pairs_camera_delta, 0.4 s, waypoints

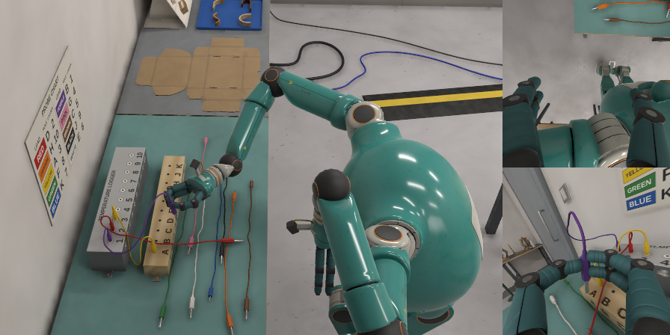R -224 107 1740, -69 49 -53, -70 -26 67, 5, tips 0 -13 129, 12 9 132, -12 10 131. L 157 208 1382, 0 72 69, 4 -69 72, 126, tips 0 75 145, 12 -74 147, -12 -74 147. Base. Camera 1449, 0 -73 -69

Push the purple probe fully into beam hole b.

R: position x=-21 y=+33 z=+34 rotation rx=+10.6 ry=+2.0 rz=+13.3 grip=-5 thumb thumb_x=+0 thumb_y=+14 thumb_z=-9 index index_x=+0 index_y=-15 index_z=-10 middle middle_x=+0 middle_y=-12 middle_z=-8 | L: position x=+0 y=+1 z=+0 rotation rx=+0.0 ry=+0.0 rz=-0.1 | base forward=+0 left=+0 turn_left=+0.0
